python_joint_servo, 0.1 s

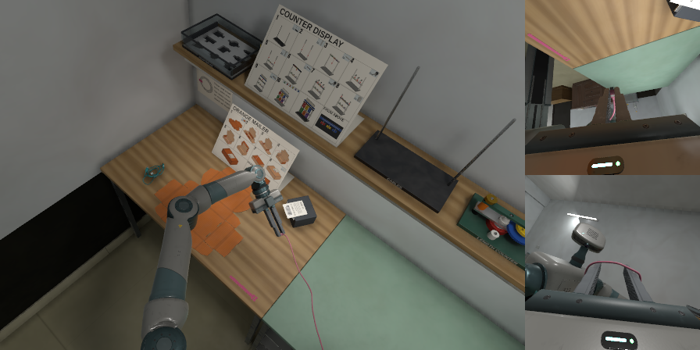R joints 42 29 0 131 154 -60 138, 311 -152 1455, -51 77 38, 86 41 31, 53. L joints 80 45 -91 58 143 -85 -100, 669 275 1031, -21 -79 -58, 97 -26 0, 11. Torso joints 789. Base. Camera 68 47 2308, 49 30 -82, 64 -76 11
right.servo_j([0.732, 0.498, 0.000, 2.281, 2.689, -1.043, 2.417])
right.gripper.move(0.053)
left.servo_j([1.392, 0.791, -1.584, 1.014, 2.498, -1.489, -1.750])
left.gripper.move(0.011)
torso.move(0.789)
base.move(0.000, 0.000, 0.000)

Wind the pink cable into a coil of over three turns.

right.servo_j([0.653, 0.421, 0.013, 2.171, 2.797, -1.389, 2.377])
left.servo_j([1.456, 0.790, -1.551, 0.899, 2.487, -1.637, -1.746])
left.gripper.move(0.000)
torso.move(0.790)
